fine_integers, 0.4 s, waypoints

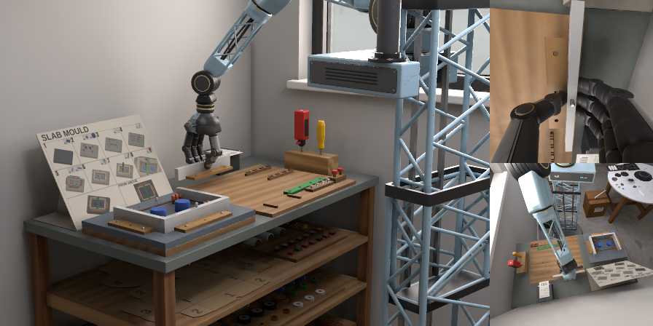R 835 66 948, 5 2 -100, 98 21 6, 10, tips 0 -17 175, 30 16 177, 0 16 177, -30 16 177. Base. Camera -1216 1608 1543, 75 -63 -23, -64 -76 -1
83519,6566,94826,19489,24218,721,976,0,-1714,17466,3034,1597,17737,0,1592,17721,-3034,1591,17749,0,0,0

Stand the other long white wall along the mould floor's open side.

82778,7931,109837,19481,24206,745,0,0,866,16142,3034,213,17150,0,103,17130,-3034,245,17216,-1,0,2
